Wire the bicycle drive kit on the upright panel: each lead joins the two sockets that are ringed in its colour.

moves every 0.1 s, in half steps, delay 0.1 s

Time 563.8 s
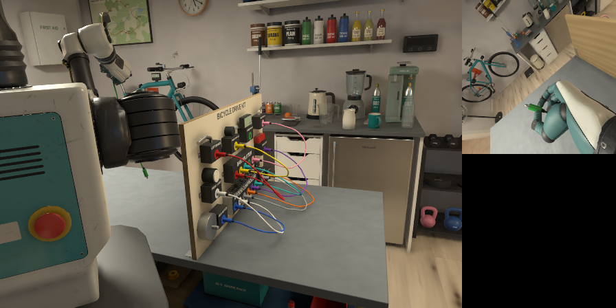C517 R396512541437541566577540549001t518534606i519556608m507545563r490543556l478542551e418544446

B459470530
B458470531
B457469532
B455468533
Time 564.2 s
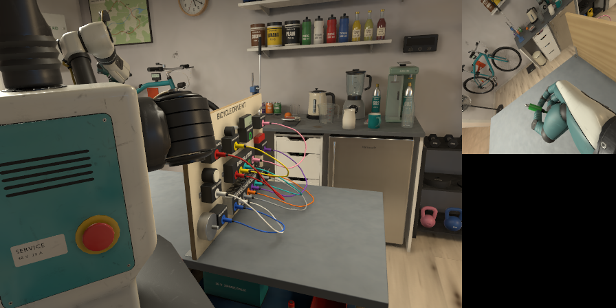C517 R398513528432541561573540555001t518534606i519556608m507545563r490543556l478542551e428544435

B454466535
B453465536
B452464536
B450464536
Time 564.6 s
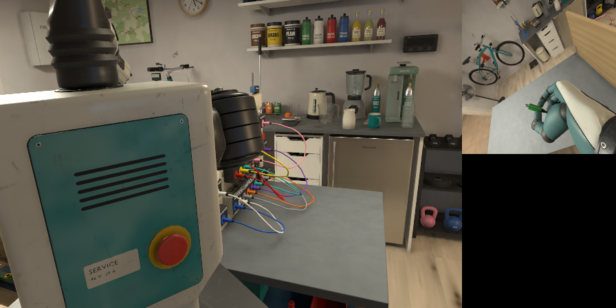C517 R401512513426541554567540562001t518534606i519556608m507545563r490543556l478542551e440544424

B450463537
B450463537
B450463538
B449463538
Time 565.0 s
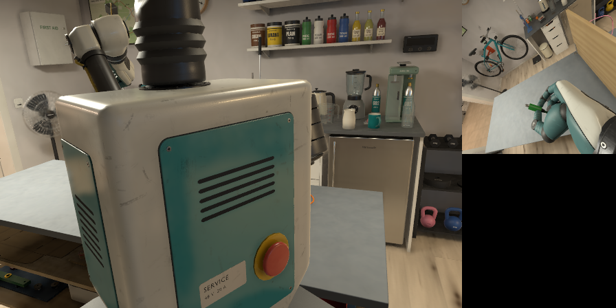C517 R408512498421541546561540569001t518534606i519556608m507545563r490543556l478542551e456544413

B449463538
B449462538
B449462538
B450463537
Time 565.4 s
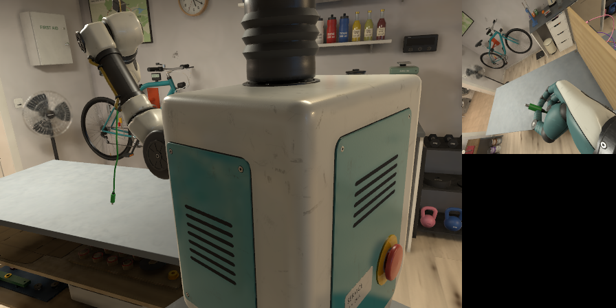C517 R415513482416541537553540575001t518534606i519556608m507545563r490543556l478542551e472544403

B450464537
B451464537
B451464536
B452465536
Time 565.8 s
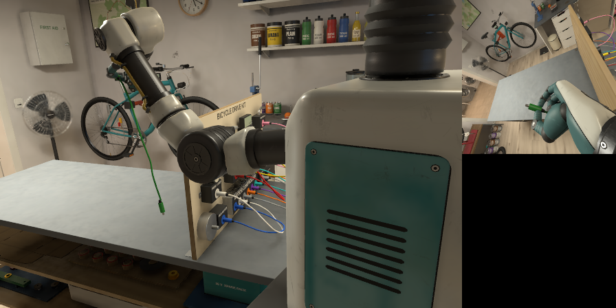C517 R425512468413541528545540580001t518534606i519556608m507545563r490543556l478542551e489544396

B454466535
B455467534
B457468532
B458470531
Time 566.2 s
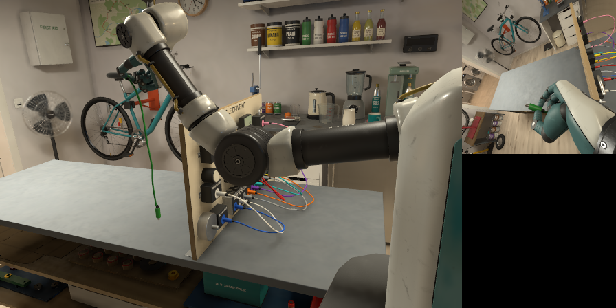C517 R434512456411541519536540584001t518534606i519556608m507545563r490543556l478542551e506544390

B460471529
B461472528
B464474527
B466476526
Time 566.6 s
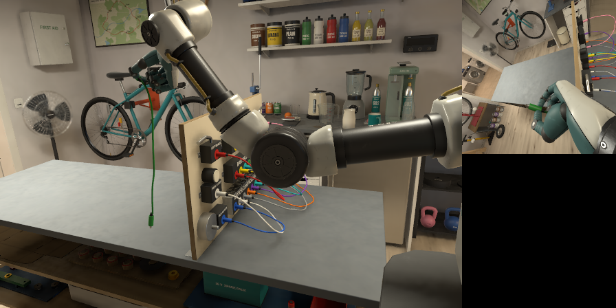C517 R444512446409541511529540587001t518534606i519556608m507545563r490543556l478542551e521544387

B468477524
B470478522
B472480521
B474482519
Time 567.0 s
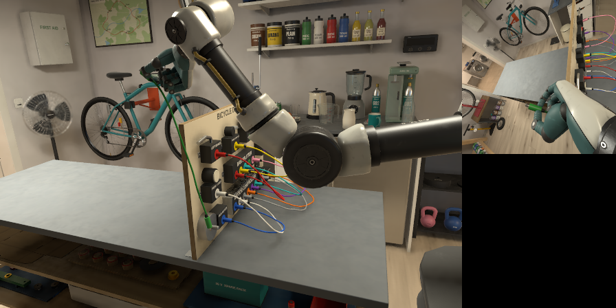C517 R452513439409541505523540589001t518534606i519556608m507545563r490543556l478542551e533544385

B477484517
B480486515
B482488513
B485489511
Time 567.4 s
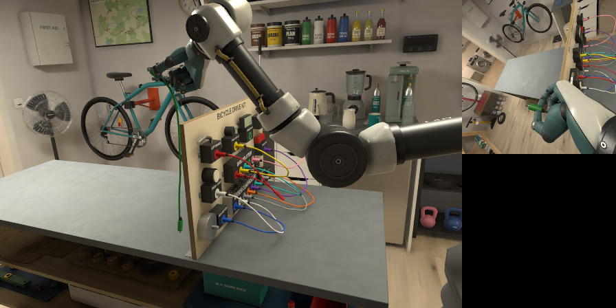C517 R459512434409541500518540590001t518534606i519556608m507545563r490543556l478542551e542544384

B488491509
B491493507
B493496505
B496498503
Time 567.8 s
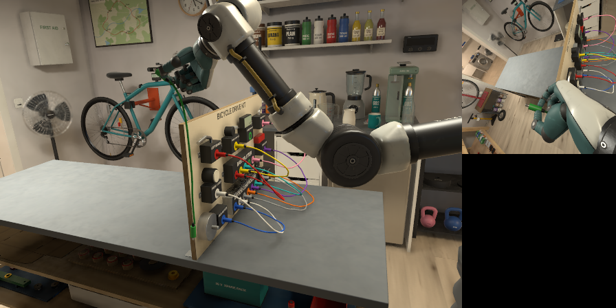C517 R462513432409541498516540590001t518534606i519556608m507545563r490543556l478542551e547544384

B498498502
B496494506
B491488514
B486482524
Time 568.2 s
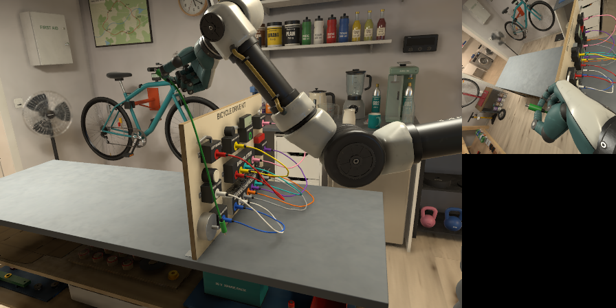C517 R462513430409541497515540590001t518534606i519556608m507545563r490543556l478542551e548544384

B481475532
B477469538
B474465543
B473462547
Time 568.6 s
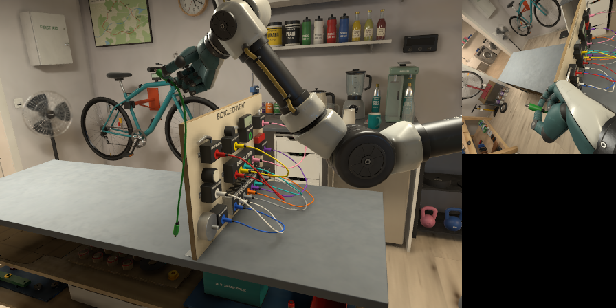C517 R464512424409541489507540591001t518534606i519556608m507545563r490543556l478542551e554545385

B472461550
B471460551
B471460550
B472462547
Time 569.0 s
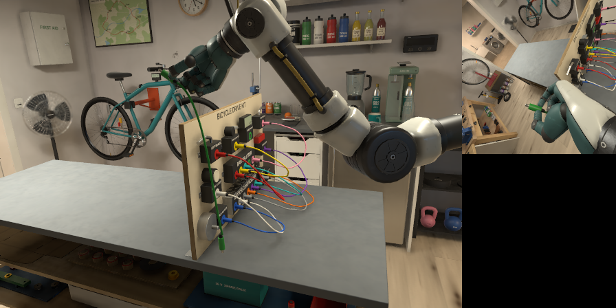C517 R469513414412541477495540591001t518534606i519556608m507545563r490543556l478542551e562544387

B474465544
B478470538
B482475531
B486481524
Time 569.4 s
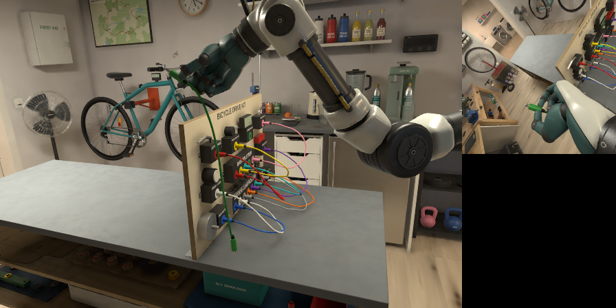C517 R474512406415541466483541590001t518534606i519556608m507545563r490543556l478542551e570544390

B490488516
B496494507
hold
hold
